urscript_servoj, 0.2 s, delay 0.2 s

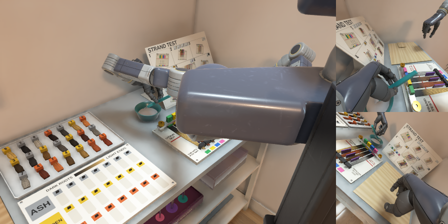R joints -34 63 44 68 -7 -101 -62, 589 -12 147, -1 0 -100, 47 88 0, 21, tips 15 22 125, 15 72 126, 6 43 74, -10 40 66, -21 39 59. L joints 20 77 81 43 -32 -114 -69, 531 399 118, -25 -52 -82, -89 45 -1, 9, tips 15 -33 124, 25 -56 126, 6 -58 125, -10 -43 56, -22 -42 51. Torso joints 540. Base. Camera -406 243 692, 82 10 -56, 14 -99 3
servoj([-0.5880, 1.1062, 0.7640, 1.1869, -0.1283, -1.7636, -1.0769]) # right
rq_move(200) # right
set_thumb([0.015, 0.022, 0.125]) # right
set_index([0.015, 0.072, 0.126]) # right
set_middle([0.006, 0.043, 0.074]) # right
set_ring([-0.010, 0.040, 0.066]) # right
set_little([-0.021, 0.039, 0.059]) # right
servoj([0.3521, 1.3513, 1.4182, 0.7462, -0.5648, -1.9920, -1.2076]) # left
rq_move(232) # left
set_thumb([0.015, -0.033, 0.124]) # left
set_index([0.025, -0.056, 0.126]) # left
set_middle([0.006, -0.058, 0.125]) # left
set_ring([-0.010, -0.043, 0.056]) # left
set_little([-0.022, -0.042, 0.051]) # left
set_torso([0.540])
set_base([0.000, 0.000, 0.0000])

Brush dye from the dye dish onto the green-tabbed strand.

servoj([-0.5884, 1.1025, 0.7656, 1.1885, -0.1266, -1.7617, -1.0788]) # right
set_little([-0.021, 0.039, 0.060]) # right
servoj([0.2966, 1.4400, 1.5713, 0.8436, -0.7628, -2.0145, -1.2797]) # left
rq_move(255) # left
set_thumb([0.017, -0.051, 0.118]) # left
set_index([0.022, -0.046, 0.122]) # left
set_middle([0.006, -0.050, 0.121]) # left
set_ring([-0.011, -0.043, 0.056]) # left
set_torso([0.542])
